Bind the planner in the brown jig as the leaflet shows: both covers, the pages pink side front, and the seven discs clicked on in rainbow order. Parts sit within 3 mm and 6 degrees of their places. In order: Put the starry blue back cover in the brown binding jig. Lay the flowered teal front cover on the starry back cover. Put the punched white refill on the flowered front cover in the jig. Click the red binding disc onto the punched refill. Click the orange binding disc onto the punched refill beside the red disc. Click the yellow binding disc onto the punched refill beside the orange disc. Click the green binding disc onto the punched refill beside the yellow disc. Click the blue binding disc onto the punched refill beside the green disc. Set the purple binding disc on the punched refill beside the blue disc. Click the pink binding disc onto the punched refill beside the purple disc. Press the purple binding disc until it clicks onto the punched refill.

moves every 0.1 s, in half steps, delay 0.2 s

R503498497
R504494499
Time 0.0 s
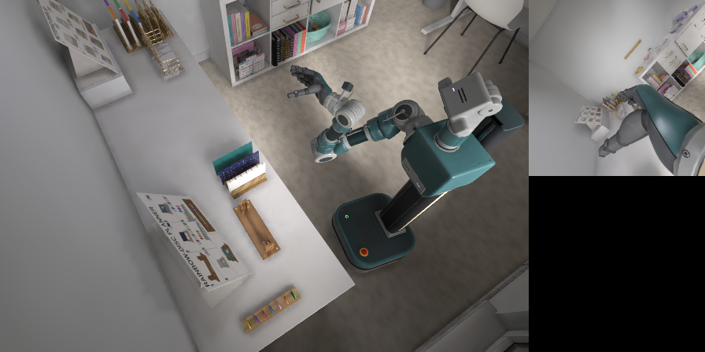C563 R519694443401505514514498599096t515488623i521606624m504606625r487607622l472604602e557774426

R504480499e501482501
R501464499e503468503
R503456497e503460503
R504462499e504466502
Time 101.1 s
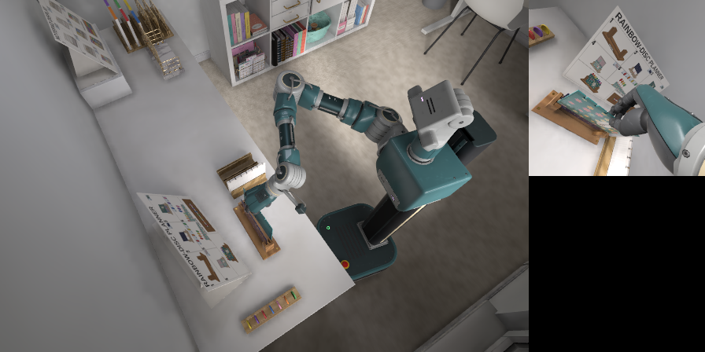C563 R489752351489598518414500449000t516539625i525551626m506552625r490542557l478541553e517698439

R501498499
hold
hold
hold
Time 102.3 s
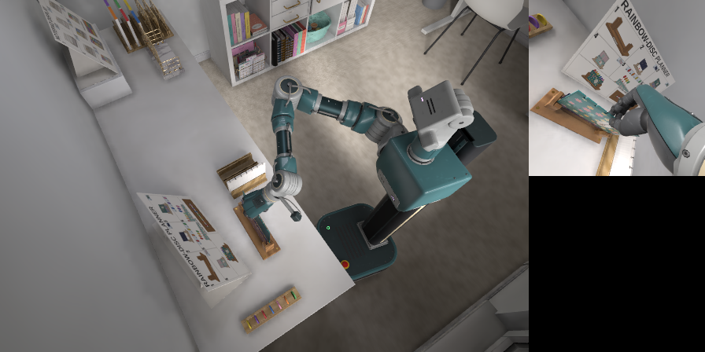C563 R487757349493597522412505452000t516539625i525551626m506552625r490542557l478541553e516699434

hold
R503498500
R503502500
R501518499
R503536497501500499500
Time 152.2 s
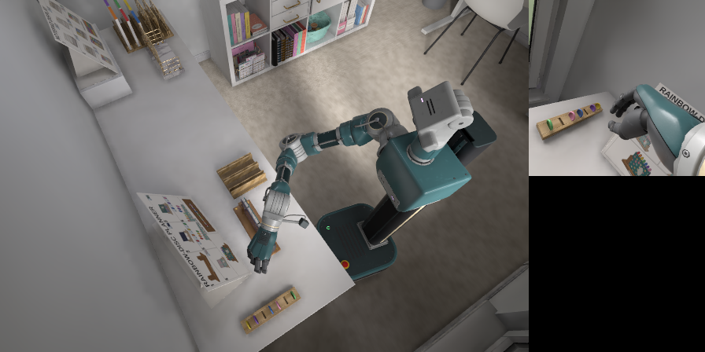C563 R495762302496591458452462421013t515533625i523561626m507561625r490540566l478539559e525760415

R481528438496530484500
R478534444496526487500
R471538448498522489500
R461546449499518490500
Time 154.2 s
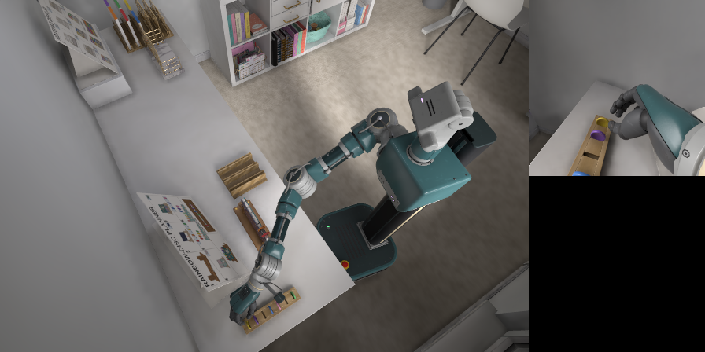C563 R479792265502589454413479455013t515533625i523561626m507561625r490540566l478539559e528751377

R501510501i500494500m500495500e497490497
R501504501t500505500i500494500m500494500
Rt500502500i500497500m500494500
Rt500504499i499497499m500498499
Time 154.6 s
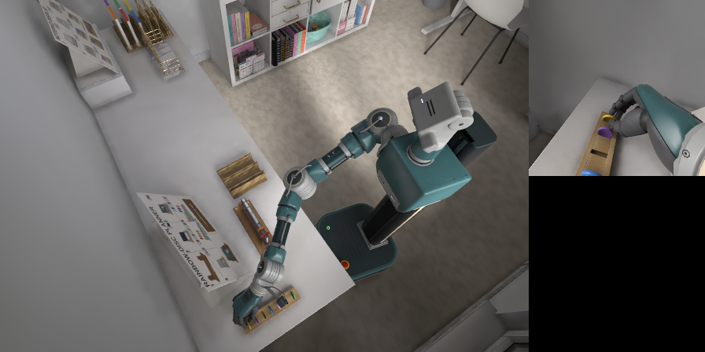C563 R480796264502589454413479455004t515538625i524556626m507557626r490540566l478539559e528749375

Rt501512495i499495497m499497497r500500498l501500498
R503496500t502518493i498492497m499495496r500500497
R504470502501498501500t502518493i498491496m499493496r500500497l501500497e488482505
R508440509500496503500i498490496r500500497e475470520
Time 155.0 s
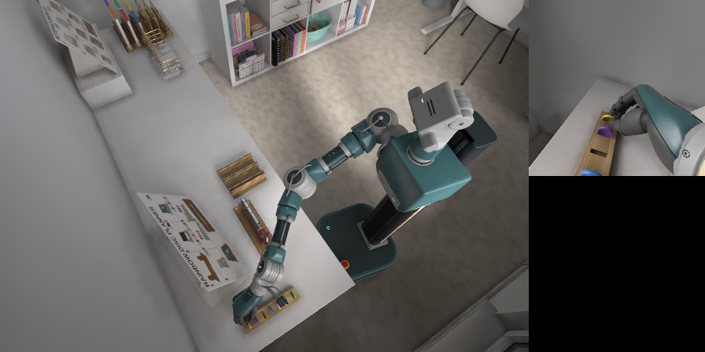C563 R480797264502589455413479455001t515539625i524555626m507554625r490540566l479539559e528749375

R520428531501484507500t501516494r500500497l500500498
R533432554504470510500t501511496i498493497m500496498r500500497l500500498
R540432570505460512500t502513495m500495498r500500497l500501498
R545430575505456514500t502514494i498492497r500501497l500501498
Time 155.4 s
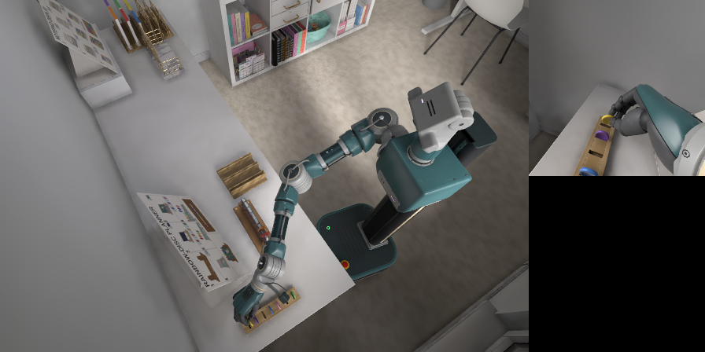C563 R482786266502589455416477450000t515541624i524554625m506554624r490540562l479539556e523745381

R546428577506454516500t502516494i498491497m499493497r500501497l500501498e466442596
R548430578506454516500l500501498e472432591
R541434580505452514500r500501498l500501498e482436590
R535442582505450514500
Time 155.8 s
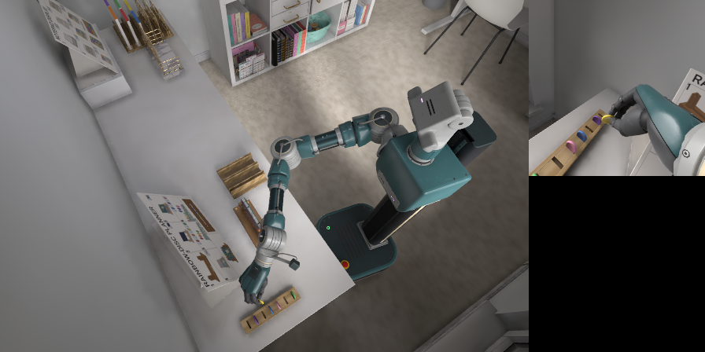C563 R491772282505591459438471427000t515541624i524554625m506554625r490541558l479541553e515736402

R525450583505450514500
R516460583506452516500r499501499
R508468582505452517500
R502478585505450517500
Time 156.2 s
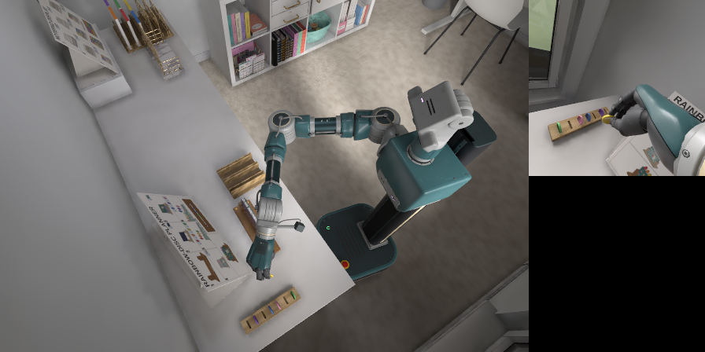C563 R497759300507593465470468410000t514541624i523554626m506554625r490542556l478542551e513724421

R492488586505450514500
R482498587505450514500
R476504590505450517500
R475506591505450517500
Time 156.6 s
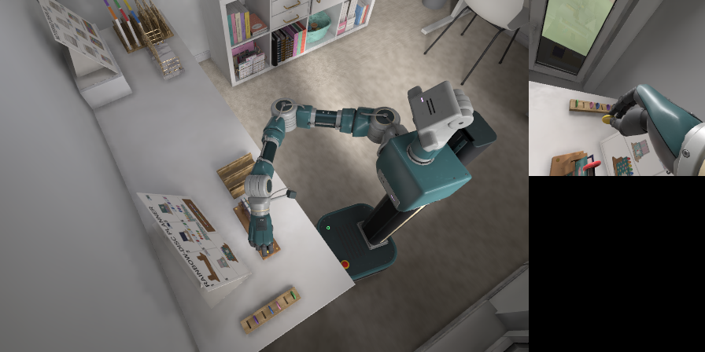C563 R497754319506595470507470405000t514541624i523554626m506554625r490542556l478542551e515725433

R477508584505454514500
R480512573505460512500e504496513
R488526546505474509500
R494534520503488506500
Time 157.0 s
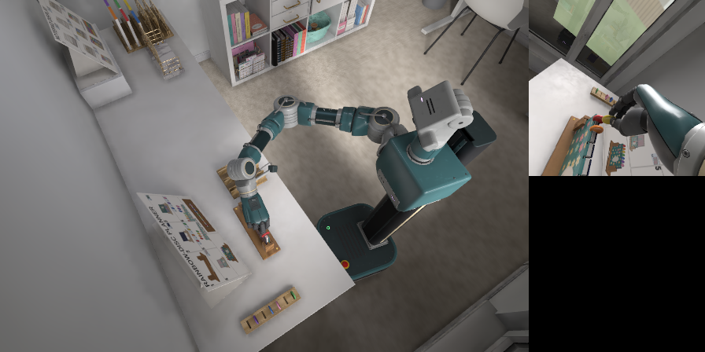C563 R492755338503597474543476413000t514541624i523554626m506554625r490542556l478542551e517728439

R498526504501496501500t503513495m500495498r500501500
Rt502511496i499493497m500496498
R504502499
hold
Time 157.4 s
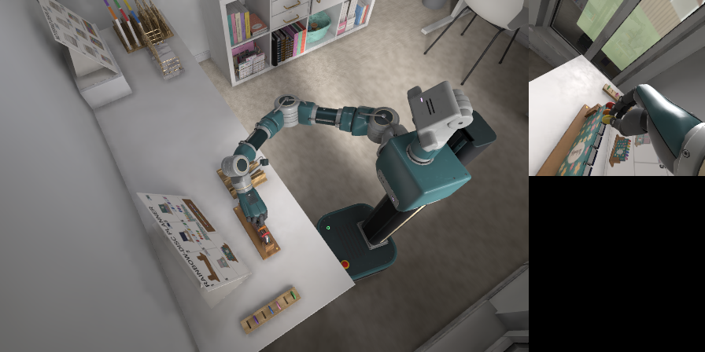C563 R490761345502597476554479418000t515540624i523554626m506554625r490543556l478542551e518729440

hold
hold
R501500499493510504500
R503502500484520506500
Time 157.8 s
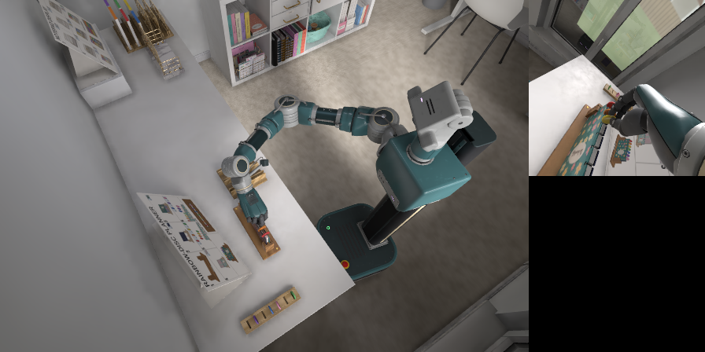C563 R490762345502597477554479418000t515540624i524554625m506554625r490543556l478542551e518729440

R504504504481524509500
R504504502481524509500
R504504499481524509500
R504506499483522508500
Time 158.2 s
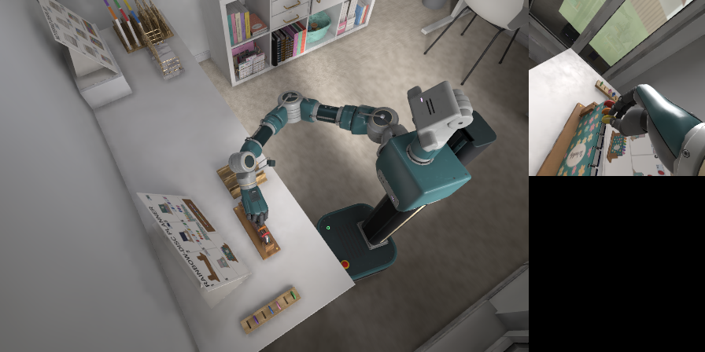C563 R490762345493594467543473414000t515540624i524554625m506554625r490543556l478542551e522731447

R504508499490514504500
R503510500496504501500
R501510499
R501510499500500500500t503512496i498492497
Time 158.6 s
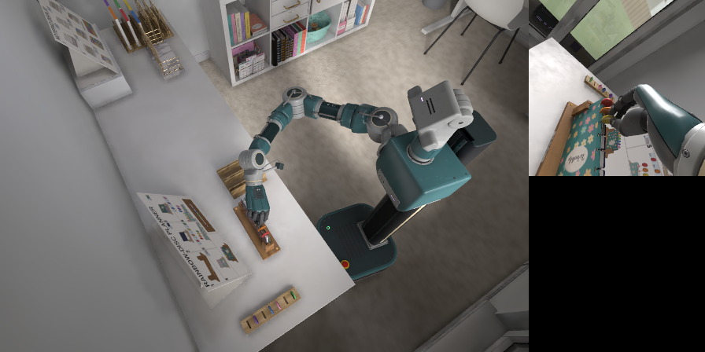C563 R489763345485590460533466412000t515540624i524554625m506554625r490543556l478542551e526734455

Rt503514495m500494497
Rt503511496m500496498
hold
hold
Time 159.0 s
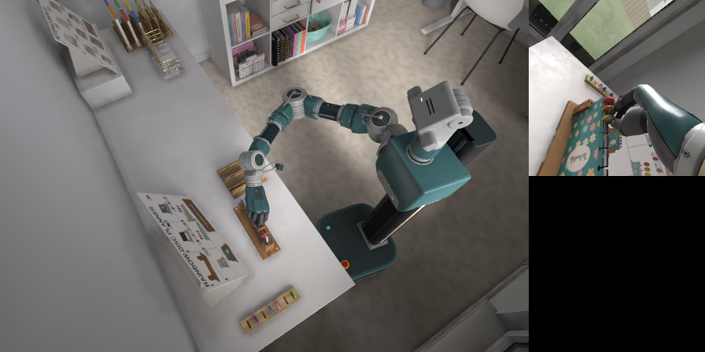C563 R489765345485590459533466412000t515540624i524554625m506554625r490543556l478542551e527735455

R503504500498500504500t503513495i497492497m500495498
R504510502495500507500t503516494i497491496m500494497
R504514502
R504518502t504518493i497489495m499492496
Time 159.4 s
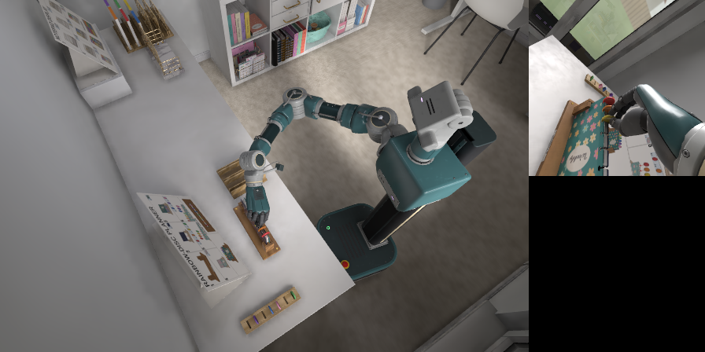C563 R489765345483589458534465412000t515540624i524554625m506554625r490543556l478542551e527735455

R501520501t504520492i497488495m499491496
R501522501t505522490i497487494m499489495
Rt505521491
R503522500
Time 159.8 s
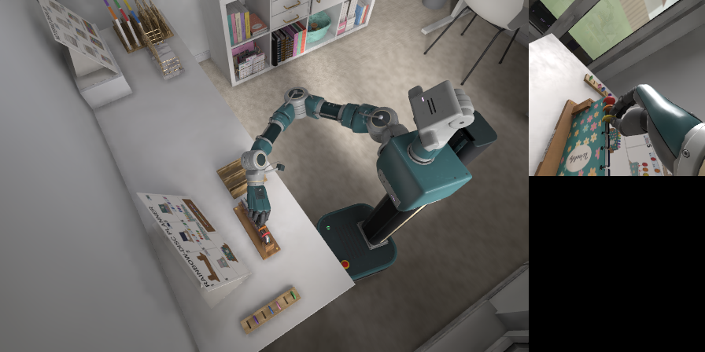C563 R489766345481588456534464413000t514542624i523554625m506555625r490543556l478542551e528736456

Rt504521490i498488495
hold
R503520500
R503510500
R501500499503500497500e499492501
R501500501492504494500e507500510
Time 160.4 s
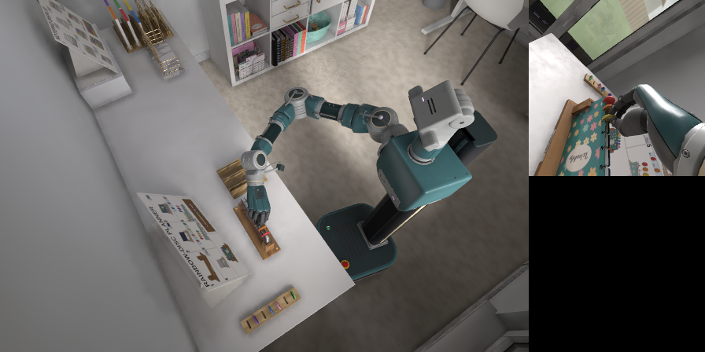C563 R489766345481588456534464413000t514542623i524554625m507555625r490543556l478542551e528736456

R500502506483510491500
R501504507488508492500
R501506504
R501512501
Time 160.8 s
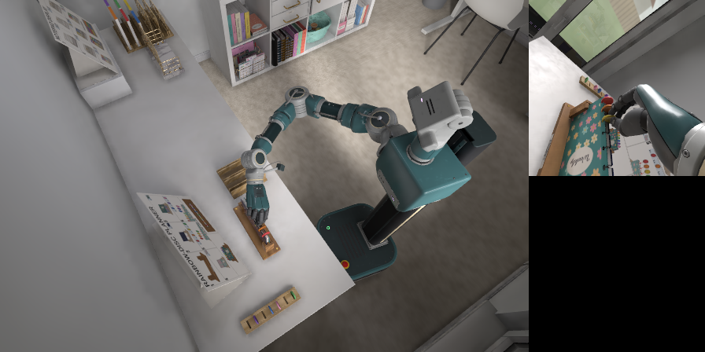C563 R489766346484586451529457415000t514542623i525554625m507555625r490543556l478542551e529737458

R503516503500500500500
R503520503
R503522503
hold
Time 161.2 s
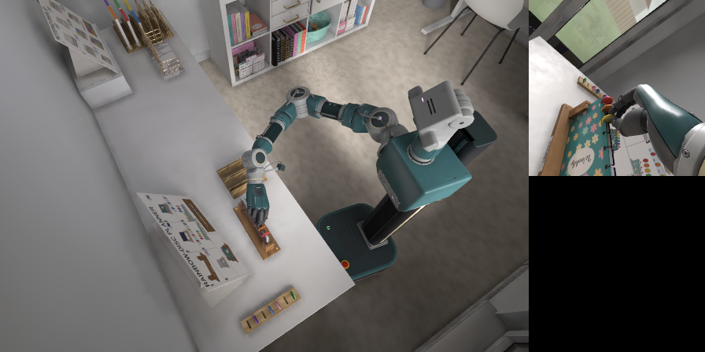C563 R489766346483584449528455415000t514543623i525554625m507556625r490543556l478542551e530738459

hold
R501508499t503517493i497488495
R503498497t503516494i497489496m499488495
R503490497t503515494m499489495
R501488499i496490496
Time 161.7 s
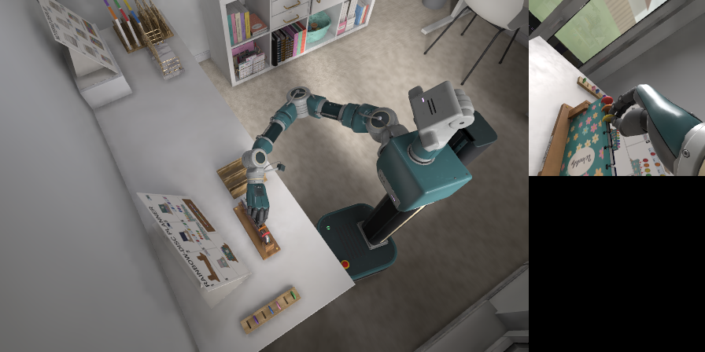C563 R489766346484584449528455415000t514543623i525554625m507556625r490543556l478542551e531738459

R503488500t502513495i497492497m499492496
Rt502510497i498494498m499494497
R504494499
Rt502511496
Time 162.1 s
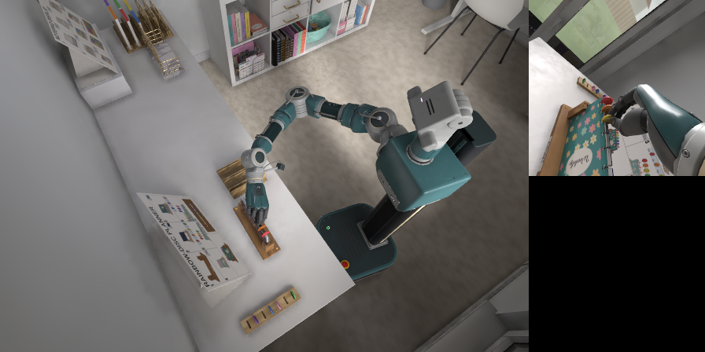C563 R489765346484585450528455415000t514542623i524554625m507555625r490543556l478542551e530737459

hold
hold
R501504499
R501508499t502508497i499495498m500496498
R503508497t501503499i500498499m500499499
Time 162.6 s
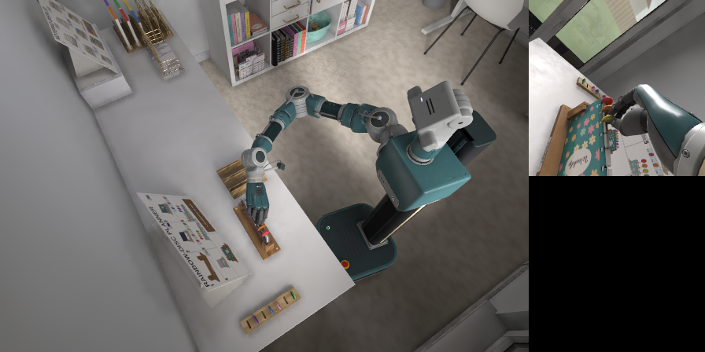C563 R489764346484585450528455415000t514541624i524554626m506555625r490543556l478542551e530737459

R504506499t500499500i500501500m500501500
Rt500499500m500501500
R503500500t500498500i499502500m500501500
Rt500497500i500502500m500502500
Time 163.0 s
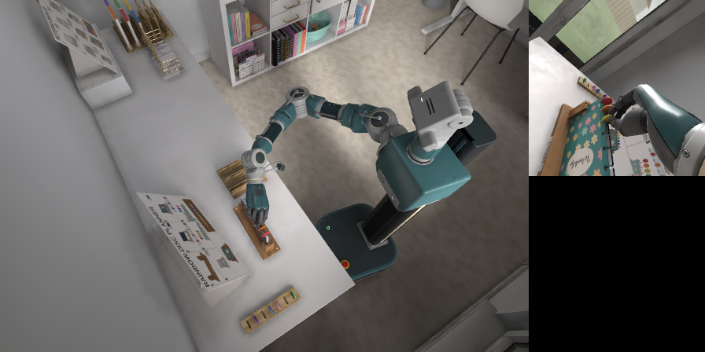C563 R489766346484585450528455415000t514540624i524555626m506556625r490543556l478542551e530738458

Rt500497500i500503500m500503500
Rm500503500
R503496497i500502500m500501500r500499501l500500501
R504476496500502500500t501498501r500498503l500499504
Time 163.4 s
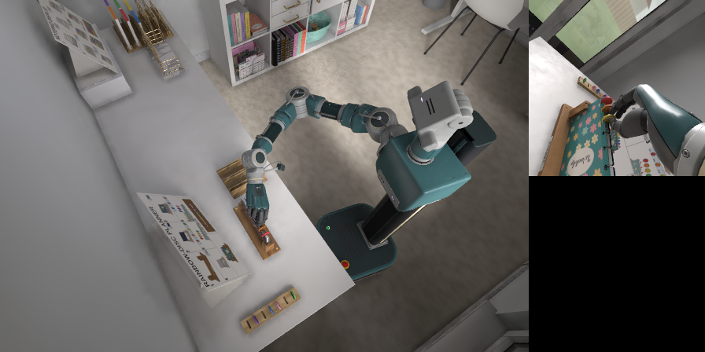C563 R489766346484585450528455415006t514537624i524558626m507559625r490543556l478542551e530738458

R507458490500506497500t501497501i500502500m500501500r500499503l500499503
R517464471500516489500t501497500r500499506l501498505
R526482452501528480500l500500503e485474489
R531490442498534477500l500500503e481466485
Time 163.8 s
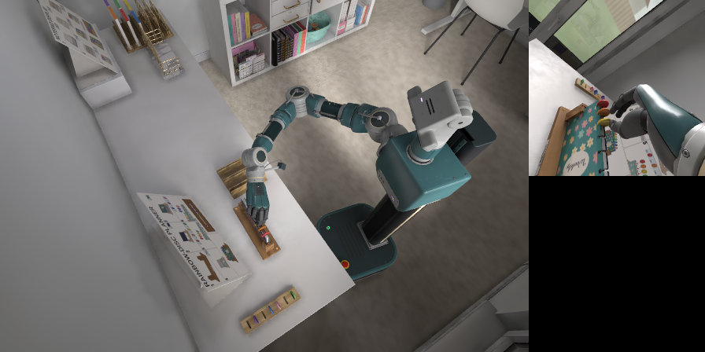C563 R489761345484585450526455415010t514535625i524560626m507560625r490541559l478541554e530736459

R531492442498536477500r500500502e480468481
R532494443498534477500r500500502l501500501e479482471
R532496443498532477500r500500502l501500501e483514467
R534498442498534477500e486544453
